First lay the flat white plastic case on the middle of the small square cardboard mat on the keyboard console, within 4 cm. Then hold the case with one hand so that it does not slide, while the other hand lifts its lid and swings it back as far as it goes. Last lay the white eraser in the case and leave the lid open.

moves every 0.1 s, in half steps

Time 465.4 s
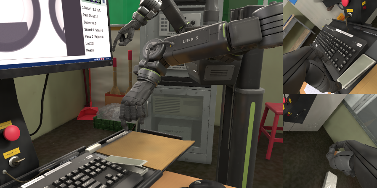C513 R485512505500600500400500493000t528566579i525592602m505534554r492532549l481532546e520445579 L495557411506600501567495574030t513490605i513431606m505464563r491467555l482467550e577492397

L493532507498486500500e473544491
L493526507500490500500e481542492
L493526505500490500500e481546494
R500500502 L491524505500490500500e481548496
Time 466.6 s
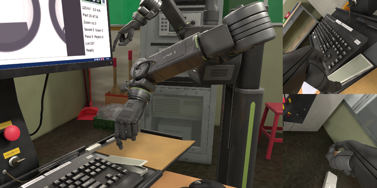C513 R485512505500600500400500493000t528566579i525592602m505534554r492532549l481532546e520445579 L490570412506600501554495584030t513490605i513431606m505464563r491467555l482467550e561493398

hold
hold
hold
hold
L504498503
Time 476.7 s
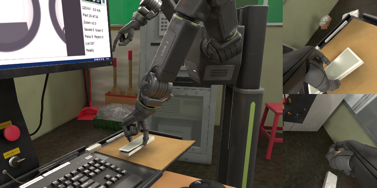C513 R485512505500600500400500493000t528566579i525592602m505534554r492532549l481532546e520445579 L497579433511599490581485444023t513485604i513435605m505463556r492465550l482466545e541465416

L515500522502548498500e454488536
L515500520502548498500e465494527
L515500520502550498500e471498522
L515500520502550500500e476502517
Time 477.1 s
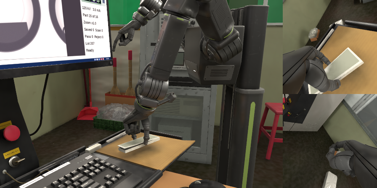C513 R485512505500600500400500493000t528566579i525592602m505534554r492532549l481532546e520445579 L499579436509599488563485423023t513485604i513435605m505463556r492465550l482466545e535464421

L512500519502548500500e479504513
L512500519502548500500e483504508
L512500519500548498500e485506506
L513500521500548500500e487506506
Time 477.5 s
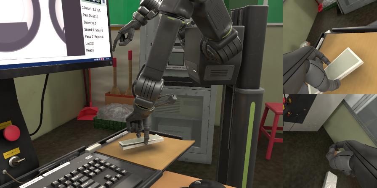C513 R485512505500600500400500493000t528566579i525592602m505534554r492532549l481532546e520445579 L501580439506599487539486409023t513485604i513435605m505463556r492465550l482466545e532464423

L513500521500548500500e488506504
L513500521502548500500e486508504
L512500519502550498500e486508502
L514500518502548498500e488510502
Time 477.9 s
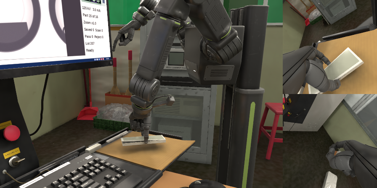C513 R485512505500600500400500493000t528566579i525592602m505534554r492532549l481532546e520445579 L503580442503599487513486402023t513485604i513435605m505463556r492465550l482466545e530465423

L512500519502548500500e490510501
L512502519502548500500e490512499
R502500502 L512504519502546500500e490516497
R501512496498494498500 L510510517504540499500e493522489
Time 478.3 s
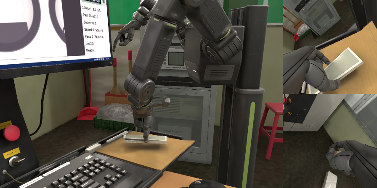C513 R485512505500600500400500493000t528566579i525592602m505534554r492532549l481532546e520445579 L504580445499599487486487402023t513485604i513435605m505463556r492465550l482466545e529467423

R501528490493488495500 L510516513506532497500e493530481
R499550478489480489500 L507522507508520497500e497538474
R496570468486472484500 L504524501508510499500t500496500i500504500e500540472
R497586460483464480500 L502518502t500499500i500501500e505532477
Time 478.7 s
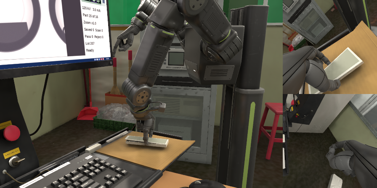C513 R485519502505600496401504484000t528566579i525592602m505534554r492532549l481532546e515448579 L505584446499600491472491405023t513485604i513435606m505463556r492465550l482466545e528472420

R496594456481462480500 Lt500501500i500499500e506520483
R496598454479460480500 Lt500501500i500499500
R496598452479460478500 L502498502500500500500t500502500i500498500e507508489
R496600452479460478500 Lt500503500i500498500e509510489
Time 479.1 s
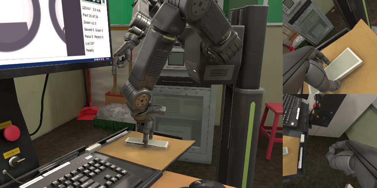C513 R484534494519598488409513462000t528566579i525592602m505534554r492532549l481532546e504460578 L506585446499600492471492405026t513487604i513433606m505463556r492465550l482466545e529474417

R496602452479458478500 Lt500505500i500496500m500500501r500500501l500500501
R496602452479458478500 Lm500500504r500501502l500501502e509510489
R494600452479460478500 L500498502t500501500i500499500m500500505r500501504l500501503
R494600452479460478500 L495498505502500504500i500501500m500500504r500501504l501501503
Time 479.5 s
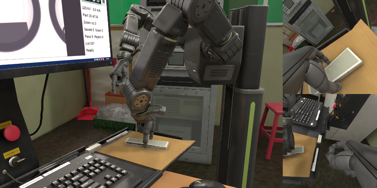C513 R483550485534593484422519440000t528566579i525592602m505534554r492532549l481532546e493478577 L506585446499600492471492405032t513491604i513430606m505464559r492466552l482467547e531476415

R494600450477460481500 L489498505505500509500m500500503r500500503l501501502
R496602450477462481500 L479498509508500517500l500500501
R498600450479464480500 L471498510511502523500r500500501l500500501
R504592451484470484500 L463498513512502529500l500500501
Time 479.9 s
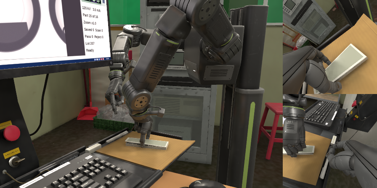C513 R483567477548586483440519423000t528566579i525592602m505534554r492532549l481532546e488502573 L502585447492600496472494404030t513490604i513431606m505464562r492466555l482467549e534478413

R510582454486476488500 L461500513514502530500
R519570457491484493500 L459500513514502530500
R525562458 L463500511514500528500
R527552462498496498500 L469498510511500525500
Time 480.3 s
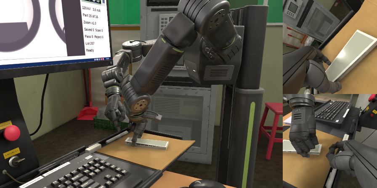C513 R485579469555582485450518415000t528566579i525592602m505534554r492532549l481532546e489519567 L495585449476597504471497404030t513490604i513431606m505464562r492466555l482467550e538483408

R526542468e514542466 L477498507509500519500
R518526480e512532482 L487498506
hold
L499498504501500504500
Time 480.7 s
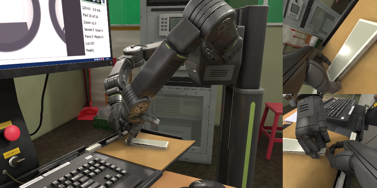C513 R488585465555582485451518415000t528566579i525592602m505534554r492532549l481532546e491524562 L492585450468594508471498404030t513490604i513431606m505464562r492466555l482467550e540486406

L502500502500500502500
R502498502
hold
R504500501 L500498502t500499500
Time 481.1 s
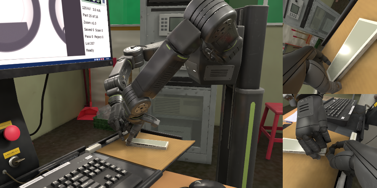C513 R488585465555582485451517415000t528566579i525592602m505534554r492532549l481532546e491524562 L492585450467594508471498404030t513490604i513431606m505464562r492466555l482467550e541487405

R506506497498498500500 L498498502500498500500t500495500i500504500m500500499r500500499l500500499
R509508495e507522495 L496498502500496500500t500498500i500501499m500500501r500500501l501500500
R511510495e507526495 Lt500497500i500502500r500500501
R512508496e505520495 Lt500495500i500504500m500500499r500500499l500500499
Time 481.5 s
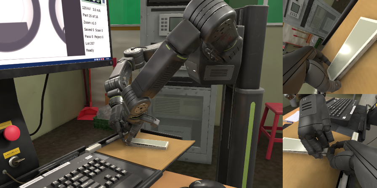C513 R489586464555582485451517414000t528566579i525592602m505534554r492532549l481532546e491527562 L491585450467594508473498404026t513487604i513433605m505464562r492466556l483467550e540487405

Re504514499 Lt500499500i500502500m500499500r499500500l500500501
Lt500501500m500499500r499500500l500500501
Li500499500m500500501r500500501l500500501
Lt500496500i500505500
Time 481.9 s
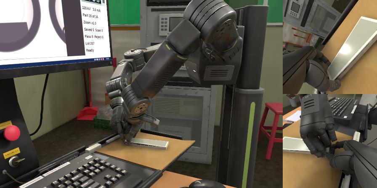C513 R490587464555582485451517414000t528566579i525592602m505534554r492532549l481532546e492528562 L491585450467594508473498404025t513486604i513435605m505463562r491466555l482467550e540487405

Li500505500
Li500505500
Lt499500500i500501500
Lt500497499i501505499m500500499r500500499l500500499
Lm500500497r500500498l501500498
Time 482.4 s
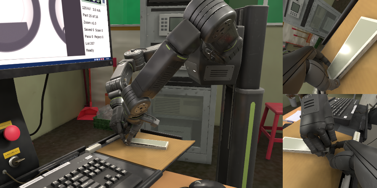C513 R490587464555582485451517414000t528566579i525592602m505534554r492532549l481532546e492528562 L491585450467594508473498404020t513483604i513439605m505463562r492466556l482467550e540487405

R504498501 Lt500495499i500505499r500500497
Re502506498 L502496502m500500497l501500498
R506498501 L502492502500500498500r500500498
L502486502m500500498r500499498l500499499
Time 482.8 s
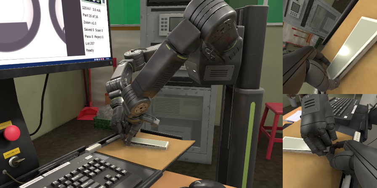C513 R490587464555582485451517414000t528566579i525592602m505534554r492532549l481532546e492528562 L491585450467594508473499404018t513482604i513440605m505463559r492466553l483467548e540486405

L502480502498500496500t501496500l500499499
L502474502497500494500
R502496502e504510501 L502468502497500494500
Re504512499 L504466501497500492500
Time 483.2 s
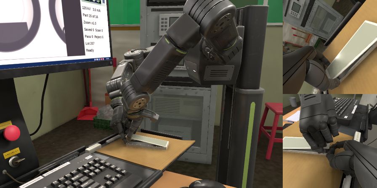C513 R490587464555582485451517414000t528566579i524592602m505534554r492532549l481532546e492529562 L491581450470595507473498404018t513482604i513440605m505463557r492466551l482466547e540483407

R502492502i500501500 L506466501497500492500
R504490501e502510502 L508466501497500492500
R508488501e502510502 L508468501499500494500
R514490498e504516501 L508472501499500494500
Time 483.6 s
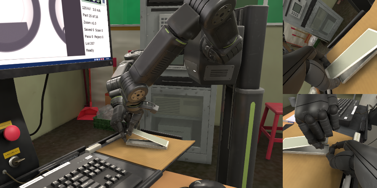C513 R491586464555582485451517414000t528566579i524593602m505534554r492532549l481532546e492530563 L492576450474596505473498404018t513482604i513440605m505463557r492466551l482466547e541478408

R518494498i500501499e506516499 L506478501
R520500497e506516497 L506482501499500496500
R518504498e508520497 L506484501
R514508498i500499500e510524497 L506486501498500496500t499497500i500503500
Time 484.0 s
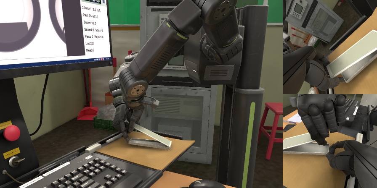C513 R493585463555582485451517414000t528566579i524594601m505534554r492532549l481532546e493533563 L493573450476597505473499404014t514480604i513442605m505463557r492466551l482466547e542476409

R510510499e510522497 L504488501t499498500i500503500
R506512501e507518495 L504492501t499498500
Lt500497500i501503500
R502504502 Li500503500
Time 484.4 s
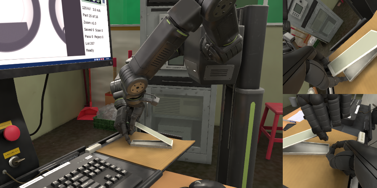C513 R494587463555582485451517414000t528566579i524593602m505534554r492532549l481532546e494535563 L493572450477597504473498404011t513478604i513444605m505464557r492466551l482466547e542474410

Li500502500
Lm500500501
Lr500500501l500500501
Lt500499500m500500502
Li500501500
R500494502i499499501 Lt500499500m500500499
